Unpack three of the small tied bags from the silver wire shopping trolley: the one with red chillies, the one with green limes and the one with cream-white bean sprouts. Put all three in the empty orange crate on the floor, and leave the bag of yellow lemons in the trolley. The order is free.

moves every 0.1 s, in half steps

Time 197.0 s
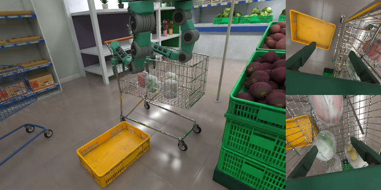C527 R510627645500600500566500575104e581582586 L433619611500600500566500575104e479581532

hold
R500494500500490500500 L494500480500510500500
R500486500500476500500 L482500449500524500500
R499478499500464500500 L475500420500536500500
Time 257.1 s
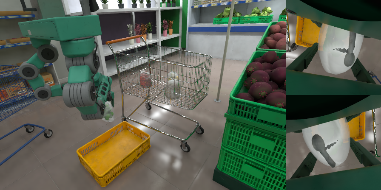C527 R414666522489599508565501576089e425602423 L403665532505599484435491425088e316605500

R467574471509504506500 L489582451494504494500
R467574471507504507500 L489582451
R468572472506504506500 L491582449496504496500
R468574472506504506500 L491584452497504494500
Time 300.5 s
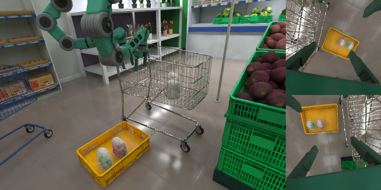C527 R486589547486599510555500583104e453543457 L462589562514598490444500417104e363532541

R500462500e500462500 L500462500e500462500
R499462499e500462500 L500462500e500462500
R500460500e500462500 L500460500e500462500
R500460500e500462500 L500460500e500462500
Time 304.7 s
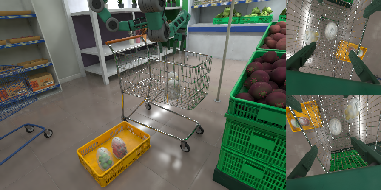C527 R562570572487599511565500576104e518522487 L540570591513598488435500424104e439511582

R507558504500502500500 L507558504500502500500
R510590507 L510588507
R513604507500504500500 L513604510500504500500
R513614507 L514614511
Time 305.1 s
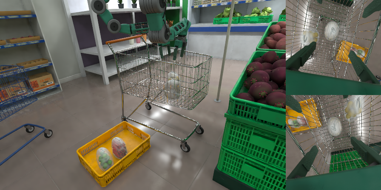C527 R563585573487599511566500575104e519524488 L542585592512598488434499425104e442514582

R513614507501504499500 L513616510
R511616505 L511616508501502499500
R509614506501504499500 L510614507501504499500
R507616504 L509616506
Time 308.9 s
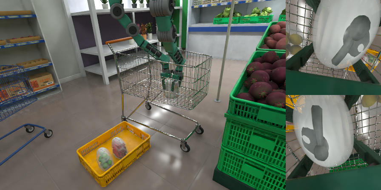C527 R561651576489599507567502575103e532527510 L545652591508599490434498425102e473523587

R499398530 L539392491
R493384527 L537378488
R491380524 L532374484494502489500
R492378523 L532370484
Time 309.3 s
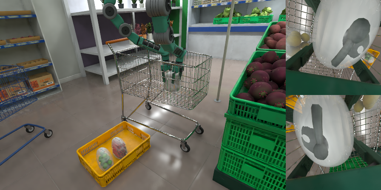C527 R561632576490599507566501575103e525527499 L545633591508599491434499425102e460522585

R490376521 L532370484
R489376520 L531370483
R486378517 L527370481
R485380516 L525370480
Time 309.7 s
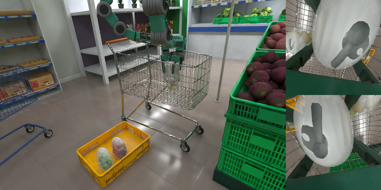C527 R561610576490599508567501575103e521526491 L545611590508599491434499425102e451518584

R483380514510502507500 L525370477493504487500
R482378510 L522368474
R479380507510504507500e490492482 L519370471493506487500
R476380505e491494483 L516370469
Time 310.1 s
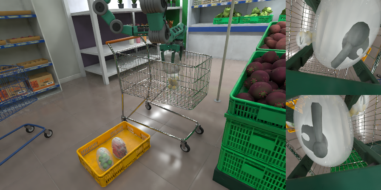C527 R559588573490599508568501574103e518524487 L544589588508599492433499426102e445514583

R473380502509504508500 L514370466491506489500
R469382498509504508500 L509372462
R466386492 L506376456491506489500
R462390485510502507500 L499378449
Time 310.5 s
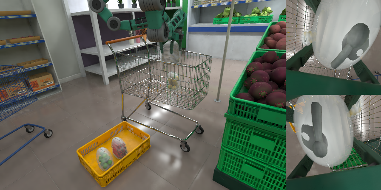C527 R556566569491599508569501572103e516521483 L541568584508599491431499427102e441509583

R459392482510502507500e491482483 L498380445491504489500e482484502
R462404488 L501392450e489494503
R469422498 L508410460
R477450506 L515438470
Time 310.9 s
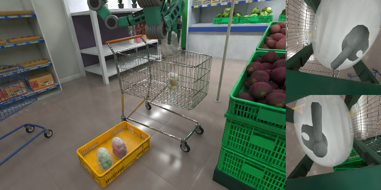C527 R552549563491599508570500571103e514516479 L537550578508599492430500428102e439506583

R480476514 L517464477
hold
hold
hold
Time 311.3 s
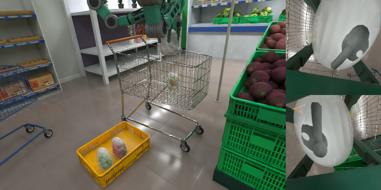C527 R551547562491599508570500571102e514515479 L536548577508599492430500428102e439505583

B497502501
B489506503
B479512506
B469518509
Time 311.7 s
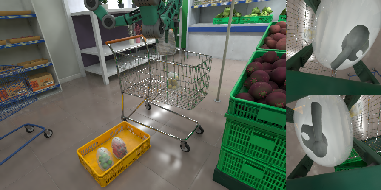C527 R544547562491599508570500572102e510515479 L529548577508599492431500427102e433505582

B459524512
B452528514
B448530516
B446530516
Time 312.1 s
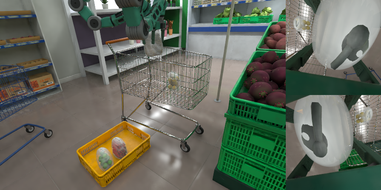C527 R518547561491599508566500575102e489515476 L502548575508599492435500424102e408505576

B446531516
B448530516
R483492517 B453527514
B461522512
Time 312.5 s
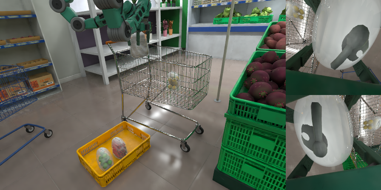C527 R492547558490599507563501578102e466515472 L475548571508599493438499421102e381505568

B470517509
B480512506
B490506503
hold
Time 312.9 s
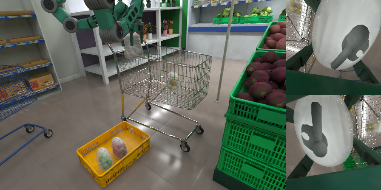C527 R483547557490599507562500579102e456515470 L466548570509599493439499420102e369505564

hold
hold
hold
hold
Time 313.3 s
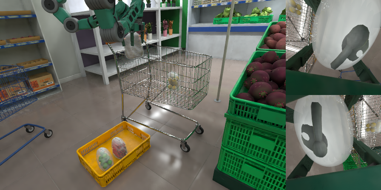C527 R484547557490599507562500579102e457515470 L467548570509599493439500420102e369505564

L524480484
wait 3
R482496516 L524484484
R482502516e500512500 L524490484e500514500
R482510516e500522500 L524498484e500522500
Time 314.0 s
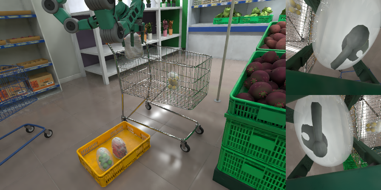C527 R483548557490599507562500579102e456516470 L467550570509599493439500421102e369506564

R483518517e499530501 L524506484e500530500
R483524517e499534501 L522512485e500534500
R482532516e500540500 L524520484e500540500
R482538516e499544499 L524526484e500544500
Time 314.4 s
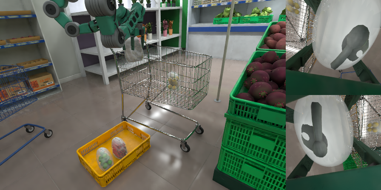C527 R484555557490599507562500579102e456523470 L467557570509599493439500421102e369512564

R482544516e499548499 L524532484e499548499
R482546516e499550499 L522534485e499550499
R483544517e500552500 L522532485e499552499
R483542517e500552500 L524530484e500552500
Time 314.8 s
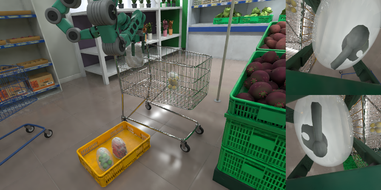C527 R483566557490599507562500579102e456532469 L467567570509599493439500421102e369522564

R483540517e500550500 L524528484e500550500
R482538516e500548500 L524526484e500548500
R482536516e500546500 L524524484e500548500
R483538517e500548500 L524526484e500548500
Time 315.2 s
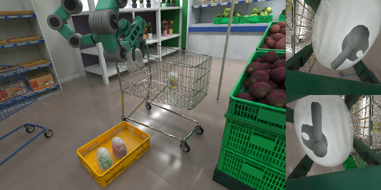C527 R483575557490599507562500579102e456542469 L467577570509599493439500421102e369532564

R483538517e500548500 L524526484e500548500
R483540517e500548500 L524528484e500548500
R483538517e500548500 L522526485e500548500
R482538516e500548500 L522526485e500548500
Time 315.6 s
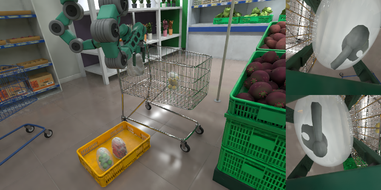C527 R483585557490599507562500579102e456551469 L467586570509599493439500420102e369541564

R483536517e500548500 L524524484e500548500
R483536517e499546501 L524524484e500548500
R483538517e500546500 L524526484e500546500
R483538517e500548500 L524526484e500546500
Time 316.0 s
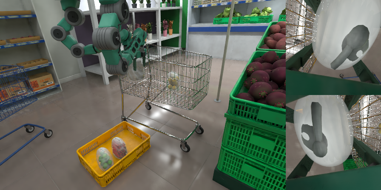C527 R484594557490599507562500579102e456560469 L467596570509599493439500420102e369550564

R482536516e500548500 L524524484e500548500
R482536516e500548500 L524524484e500548500
R483536517e500548500 L524524484e500548500
R483538517e500548500 L522526485e500548500
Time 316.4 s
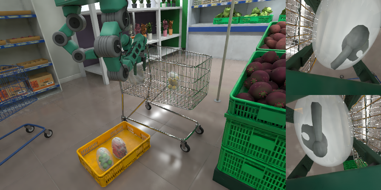C527 R483603557490599507562500579102e456570469 L467605570509599493439500421102e369559564

R483536517e499546501 L524524484e500548500
R483538517e500546500 L524526484e500548500
R483536517e500546500 L524524484e500546500
R483538517e500546500 L524526484e500546500
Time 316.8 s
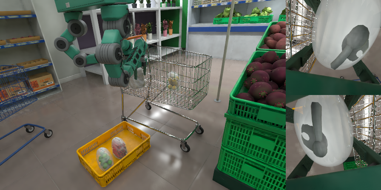C527 R483612557490599507562500579102e456579469 L467614570509599493439499420102e369569564

R483536517e500546500 L524524484e500546500
R483536517e500546500 L524526484e500546500
R483536517e500546500 L524524484e500546500
R483536517e500546500 L522524485e500546500
